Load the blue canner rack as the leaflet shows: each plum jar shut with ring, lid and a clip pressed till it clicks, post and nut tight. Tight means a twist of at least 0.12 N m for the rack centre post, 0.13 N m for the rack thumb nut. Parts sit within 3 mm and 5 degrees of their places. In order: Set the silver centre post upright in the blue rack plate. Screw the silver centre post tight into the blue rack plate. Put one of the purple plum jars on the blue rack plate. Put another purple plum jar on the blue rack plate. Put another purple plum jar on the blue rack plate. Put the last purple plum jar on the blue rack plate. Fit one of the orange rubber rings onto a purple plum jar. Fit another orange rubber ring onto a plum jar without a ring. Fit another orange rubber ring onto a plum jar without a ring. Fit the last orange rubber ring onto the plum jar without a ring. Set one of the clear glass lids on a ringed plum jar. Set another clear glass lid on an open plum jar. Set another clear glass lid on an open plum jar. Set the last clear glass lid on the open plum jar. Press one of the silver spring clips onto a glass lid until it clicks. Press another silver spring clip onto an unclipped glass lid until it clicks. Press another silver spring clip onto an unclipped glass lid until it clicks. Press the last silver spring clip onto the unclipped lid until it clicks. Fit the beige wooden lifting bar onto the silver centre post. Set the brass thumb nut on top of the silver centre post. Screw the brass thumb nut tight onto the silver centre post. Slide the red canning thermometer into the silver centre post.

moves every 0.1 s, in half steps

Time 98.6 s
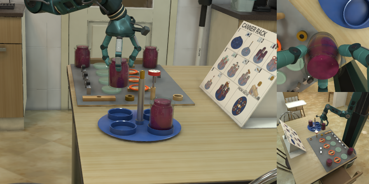C517 R486589605501600501411501454060t500462652i533519652m466520652e418544637

R478492392498508500500i466484484m535482483
R486490389498508500500i466485484m535482483
R496484391498508502500i466485484m535482483
R507476393498508502500i466485484m535482483
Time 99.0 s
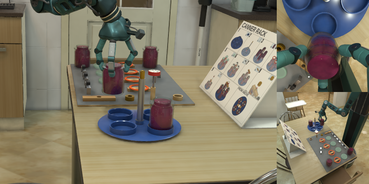C517 R484587582500600500409500459060t500462652i533519652m466520652e425542627

R517468395498508500500i466485484m535482483
R525466402498508500500i466485484m535482483
R529476413498506500500i466485484m535482483
R529494427500504500500i466485484m535482483
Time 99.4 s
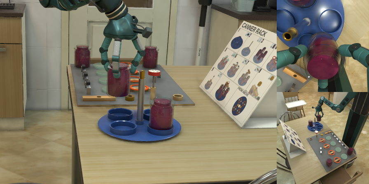C517 R489582561500600500407500463060t500462652i533519652m466520652e434535610

R526520442500504500500i466485484m535482483
R522542455i466485484m535482483
R515544471498502498500i465485484m535482483
R509530482498502498500i465485484m535482483
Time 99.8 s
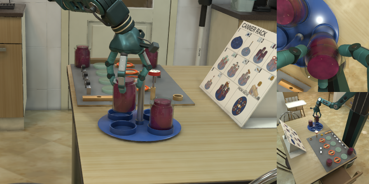C517 R493590553500600500406500465060t500462652i533519652m466520652e439529602

R502514491i465486484m536482483
Ri465486484m536482483
Ri465486485m536482483
Rt500524492i465486485m536482483
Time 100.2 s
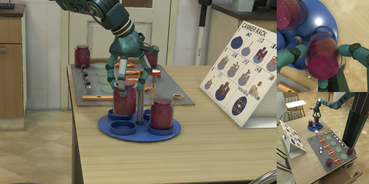C517 R493591552500600500406500466060t500462652i533519652m466520652e440529601

Ri465486485m536482483
Ri465486485m536482483
R500506502t500523492i466486485m536482483
R496522503i466486485m535482483
R496532501500502500500i466487485m535482483
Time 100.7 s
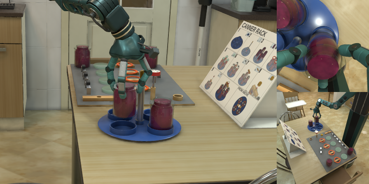C517 R493594552500600500406500466060t500462652i533519652m466520652e440529601

R496532501i466487485m535482483
R500528500500500500500i466487485m536482483
R500524500i466487485m536482483
R500518500i465487484m536482482
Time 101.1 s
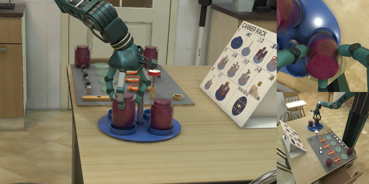C517 R493601552500600500406500466060t500462652i533519652m466520652e440528600

R498516502i465487484m536482482
R498512502i465487484m536482482
R500508500i465487484m536482482
R500504500i465487484m536482482
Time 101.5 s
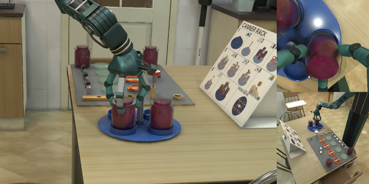C517 R493604552500600500406500466060t500462652i533519652m466520652e441527599

Ri465487484m536482482
Ri465487484m537482482
Ri465487484m537482482
Ri465487484m537482482
R500502500t500512497i481493495m520490494
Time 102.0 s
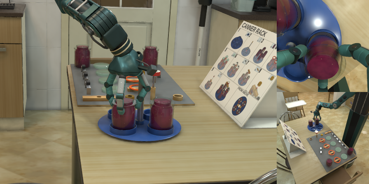C517 R493604552500600500406500466060t500462652i533519652m466520652e441527599

R500502500500502500500t500501500i499500500m501500500
Rt500499500i501500500m499500500
Rt500499500i501501500m499501500
R498500500502498500500t500499500i501501500m499501500
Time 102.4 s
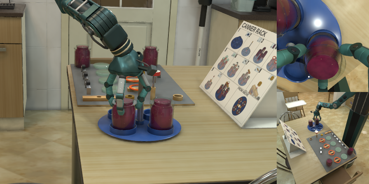C517 R493604552500600500406500467065t500460652i535520652m464521653e441527599

Rt500498500i502501500m498501500
R500488502t500491500i508505500m493504500
R500472502t500483500i513507500m489506500
R500450502t500482500i515509500m486508500
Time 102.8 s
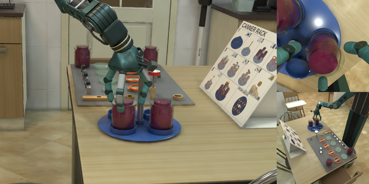C517 R493600552500600500406500466086t500447652i544525653m456525653e440528599

R499426504t500489500
R502408512
R504402524
R505414540
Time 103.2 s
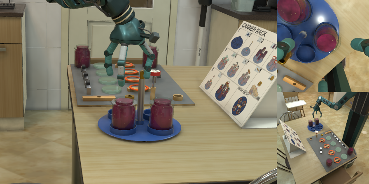C517 R493581556501600500406501466103t500440652i552530652m448530653e439531603

R507440560500498502500
R512470585500496502500
R514494609502494502500
R515506627502492500500
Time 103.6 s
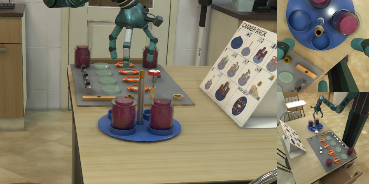C517 R496575575500600500407500463103t500440652i552530652m448530653e437536614

R517512633500490500500
R517514635500488500500
R518514633502486500500
R517514633502484500500
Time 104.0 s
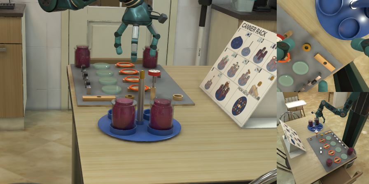C517 R500578604500600499411500454103t500440652i552530652m448530653e431541629

R517514633502482500500
R517514633502480500500
R518514633502480500500
R519514635502480500500
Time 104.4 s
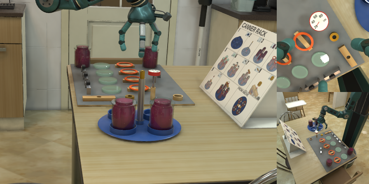C517 R503581633500600499419499442103t500440652i552530652m448530653e428543637

R517514633502480500500
R517512633502480500500
R518512633502482500500
R520514632502484500500
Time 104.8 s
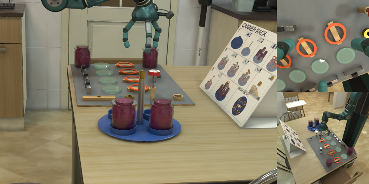C517 R507584662499600499427499431103t500440652i552530652m448530653e430543643

R519514635502486500500
R519512635502486500500
R519512635502488500500
R519512635502492500500
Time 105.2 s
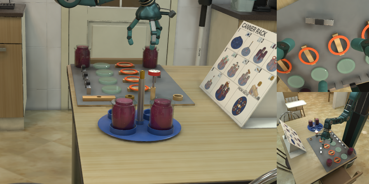C517 R510587691499600499434499425103t500440652i552530652m448530653e438540652

R521512634502496498500
R520512632502496498500
R518512631
R518512621
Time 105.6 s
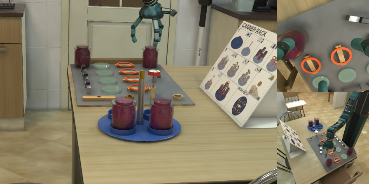C517 R514590720500600499436499423103t500440652i552530652m448530653e448533666

R517510603
R512506577502502500500
R510504553
R508502531
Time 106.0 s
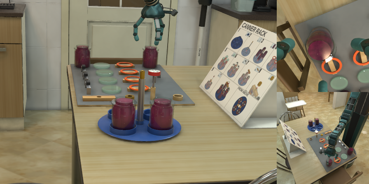C517 R516592735499600499436499424103t500440652i552530652m448530653e455523679

hold
R500500502
hold
hold
R502528500502500500500t500507500i495497500m505497500
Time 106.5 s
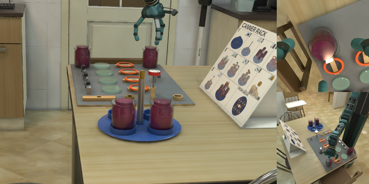C517 R516592736500600500436500424103t500440652i552530652m448530653e456522680

R502556500t500513500i490494500m510495500
R502558498i489494500m510494500
R500542500t500510500i489494500m510494500
R500528500t500510500i490494500m510494500
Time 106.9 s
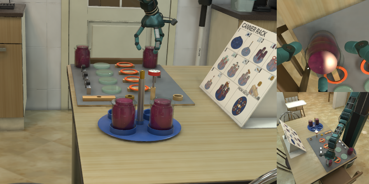C517 R516603736499600500436500424079t500453652i541524652m458524653e460517683

R500516500t500511500i490494500m510494500
Rt500503499i495497499m505497499
Rt500512497i484491495m516491495
Rt500522492i472484488m529483488
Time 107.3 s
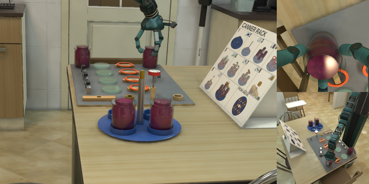C517 R516605736500600500436500424062t500461652i533519652m465520652e461515684

Rt500530489i465480482m536479482
Ri466480483
Rt500528490
R500498500
R500490502
R500476500
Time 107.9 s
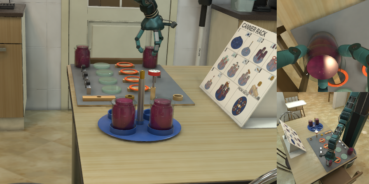C517 R516604735499600500436500423060t500462652i532519652m466520652e461516683

R504452497502502498500
R504438489
R513440473500502500500
R524458455500504500500
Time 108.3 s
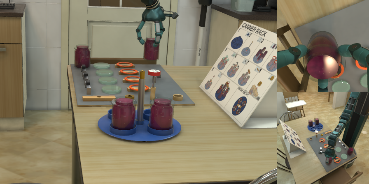C517 R517593733500600501435501424060t500462652i532519652m466520652e456523678

R538478432500508500500
R547492414500510500500
R549496401500510500500
R549498399500508500500
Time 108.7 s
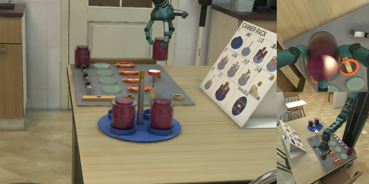C517 R527591716500600501430501429060t500462652i532519652m466520652e457526669

R544498398500510500500
R542496399500510500500
R538498395498510500500
R535498394498510500500i468481484m534479483
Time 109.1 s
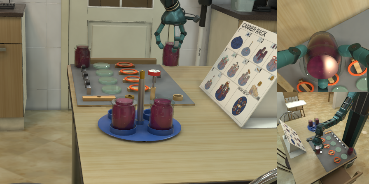C517 R536591693500600501425501434060t500462652i532519651m466520652e461527659

R531498393500510500500m534479483
R525498392500510500500m534479483
R516498391500512500500m533479483
R512498390498512500500t500527490m533479483
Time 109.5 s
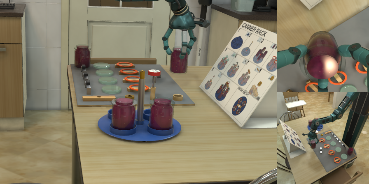C517 R541591670500600501420501440059t500462652i532519652m466520652e462528649

R506498389498510500500m533479483
R498496391500510500500m533479483
R490498390500512498500i468481484m533479483
R484498389500512500500i468481484m533479483
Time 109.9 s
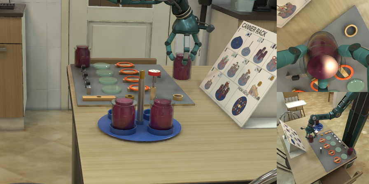C517 R542591646500600501415501447059t500462652i532518652m466520652e460530639

R476498393500510500500i468481484m533479483
R472496393498510500500i468481484m533478483
R466498394498510500500i468481484m533478483
R462498395498510500500i468481484m533478483
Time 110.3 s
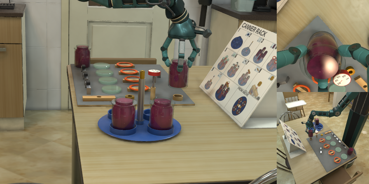C517 R536591623501600501411501454059t500462652i532518652m466520652e456532631

R457500398500510500500i468481484m533478483
R455502399500510500500i468481484m533478483
R453502399500510500500i468481484m533478483
R452500403498510500500i468481484m533478483
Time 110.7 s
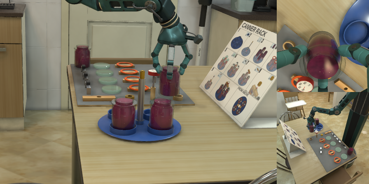C517 R526592601501600501408501460059t500462652i532518652m466520652e450533623

R453498411498508502500i468481484m533478483
R460498424500508502500i468481484m533478483
R471498442500506500500i468481484m533478483
R479498463i468481484m533478483
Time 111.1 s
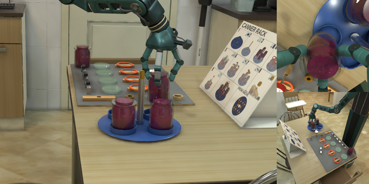C517 R518593584500600501406501466059t500462652i532518652m466520652e447533616

R489498484498502500500i468481484m533478483
R497498496i468481484m533478483
Ri468481484m533478483
Ri468481484m532477483
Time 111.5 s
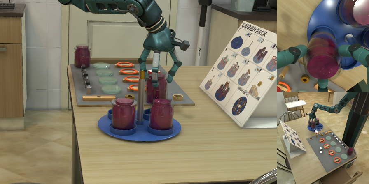C517 R516593582500600500406500466059t500462652i532518652m466520652e447533616

R500498500i468481484m532477483
R500508500i468481484m532477483
R502518502i468480484m532477483
R502526502i468480484m532477483
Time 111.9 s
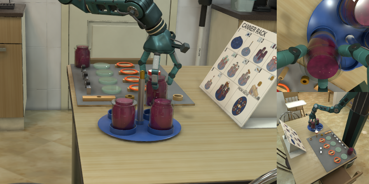C517 R517595582500600500406500467059t500462652i532518652m466520652e447533616

R500528502i468480484m532477483
R498526502i468480484m532477483
R498522500i468480484m532477483
R500516500i469480484m532477483
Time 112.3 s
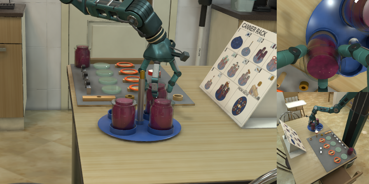C517 R517601582500600500406500466059t500462652i532518652m466520652e448532615

R500514500i469480484m532477483
R500510502i469480484m532477483
R500506502i469480484m532477483
R500502502i469480484m532477483
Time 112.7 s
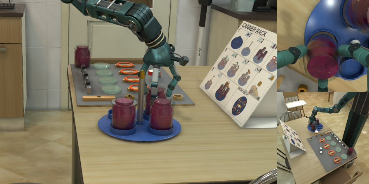C517 R517604582500600500406500467059t500462652i532518651m466520652e448532615

Ri469480484m532476483
R500500500i469480484m532476483
Ri469480484m532476483
Ri469480484m532476483
R500502502t500521493i476485490m525482489
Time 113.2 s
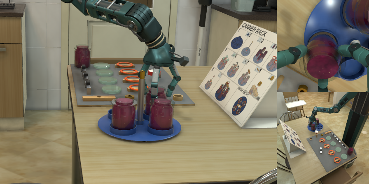C517 R517604582500600500406500466059t500462652i532518651m466520652e449531615

Rt500507499i491494498m509493498
Rt500499500i501500500m499500500
Rt500499500
Rt500499500i501501500m499501500
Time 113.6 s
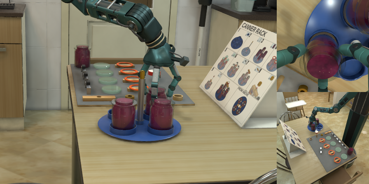C517 R517604582500600500406500466064t500459652i534520652m464521652e449531615

R498500500t500498500i501501500m499501500
R498496500t500495500i505503500m495503500
R500482500t500487500i512507500m489506500
R500462500t500484500i516509500m486508500
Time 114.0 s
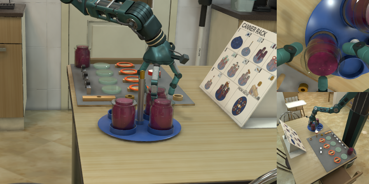C517 R517602582500600500406500466081t500451652i542524652m458524652e448532615

R500436500t500486500i514508500m488507500
R497420505500498502500
R492420514500496502500i503502500
R485430529500492500500
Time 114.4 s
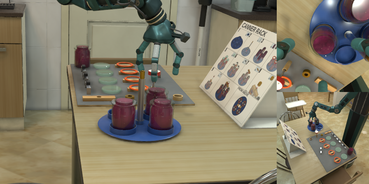C517 R516585584500600500407500464103t500440652i552530652m448530652e446533617

R473456552500488500500
R461480574500482502500
R451498597500478502500
R443506612502474502500
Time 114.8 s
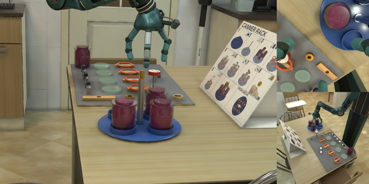C517 R507582601500600500412500452103t500440652i552530652m448530652e438539625

R439510619502472502500
R439510619502472500500
R439510621502472500500
R437510621500470502500
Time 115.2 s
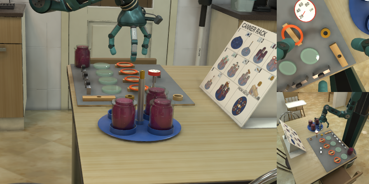C517 R493583627501600500425500434103t500440652i552530652m448530652e422544638

R439510619500472502500
R439510619502472502500
R439510619502472500500
R439510619502472500500
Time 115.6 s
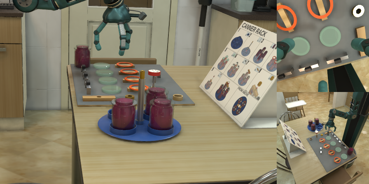C517 R480585653500600499440499420103t500440652i552530652m448530652e407544642

R439510621502472502500
R441510621502472502500
R439510621504472499500
R439510621504472499500
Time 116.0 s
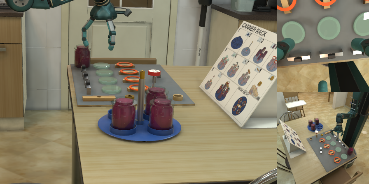C517 R466587679500600499458499409103t500440652i552530652m448530652e400543637

R439510621502470502500
R441510621502472502500
R441510621502472502500
R443508618504472501500
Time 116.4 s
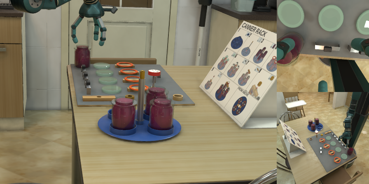C517 R453589704500600499479499402103t500440652i552530652m448530652e407544636

R448508605504476499500
R457508585502482500500
R469506563502486502500
R481504542502490502500
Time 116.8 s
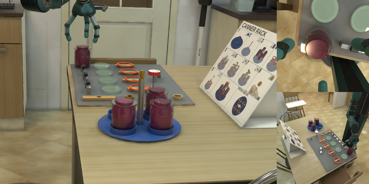C517 R445591720500600499492500400103t500440652i552530652m448530652e414544644

R492502522
hold
hold
hold
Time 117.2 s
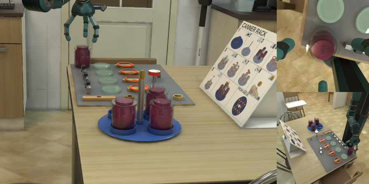C517 R444591722500600500493500400103t500440652i552530652m448530652e414544646

R502532500t500507500i494497500m506497500
R502560500t500513500i490494500m511494500
R502560500t500512500i489494500m511494500
R500544500t500509500i489494500m511494500
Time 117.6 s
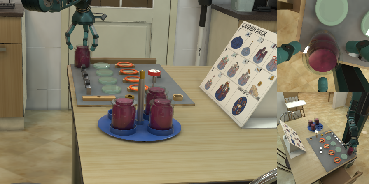C517 R445601722500600500493500400081t500452652i543525652m458524652e414544645

R500528500t500510500i489494500m510494500
R500516500t500511500i490494500m510494500
R500506500t500504500i495497500m505497500
R500502500t500511497i485491496m516491496
Rt500522493i472484489m529483488
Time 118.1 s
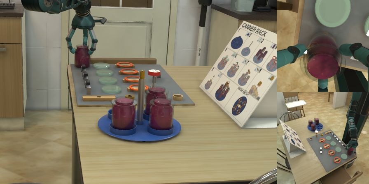C517 R444604722500600500493500400062t500461652i533519652m466520652e414544645

Rt500529489i465480482m536479482
hold
Rt500527490
R500500500t500526490i468482484m534480483
R500490500
R500476500
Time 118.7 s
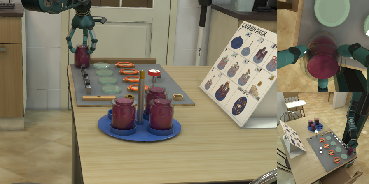C517 R444603722500600500493500400059t500462652i532519652m466519652e414544645

R502454498
R506438489
R515440473500504500500
R524456455500506502500
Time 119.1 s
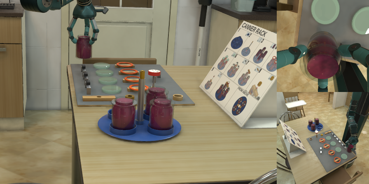C517 R447592718500600500491500400059t500462651i532519652m466519652e413544644

R534474433500508502500
R545486414500510500500
R549494403500510498500
R549496399498510498500
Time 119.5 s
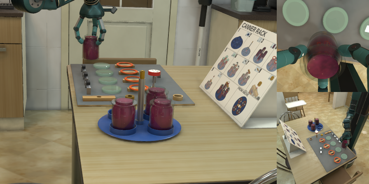C517 R456590699500600501484501401059t500462651i532519652m467519652e408544637

R549498399498510500500
R547502402498512500500
R547502400498512498500
R544502398498510498500
